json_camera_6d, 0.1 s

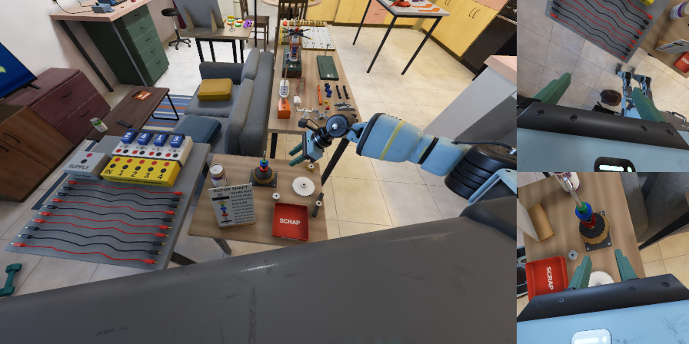R 132 -54 669, -56 41 72, 13 -81 57, 43. L -458 29 154, 0 58 82, 99 -13 10, 110. Base. Head -9 55. Camera 652, 0 -57 -82
{"right": {"position": [0.132, -0.054, 0.669], "rotation": [-0.818, -0.412, -0.402, 0.130, -0.813, 0.568], "gripper": 0.043}, "left": {"position": [-0.458, 0.029, 0.154], "rotation": [-0.165, -0.807, 0.568, 0.986, -0.134, 0.095], "gripper": 0.110}, "base": [0.000, 0.000, 0.000], "head": [-0.164, 0.961]}

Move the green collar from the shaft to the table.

{"right": {"position": [0.102, -0.052, 0.647], "rotation": [-0.701, -0.483, -0.524, 0.129, -0.809, 0.574], "gripper": 0.043}, "left": {"position": [-0.458, 0.029, 0.154], "rotation": [-0.165, -0.807, 0.568, 0.986, -0.134, 0.096], "gripper": 0.110}, "base": [0.000, 0.000, 0.000], "head": [-0.164, 0.961]}
